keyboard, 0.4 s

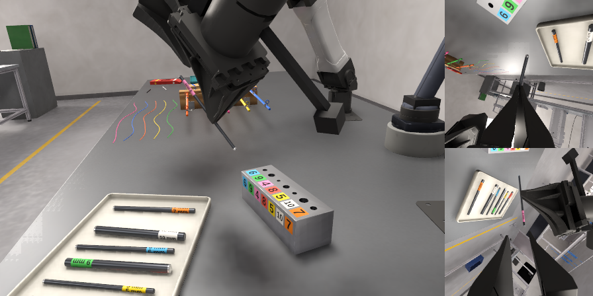R -44 33 479, -8 52 -85, 63 -64 -45, 28. L -13 99 378, -46 66 60, -70 15 -70, 3. Camera 1039, -2 36 93, 100 5 0

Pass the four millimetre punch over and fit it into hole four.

R> d1 r1 s17 k2 q2 j1 L> w1 x3
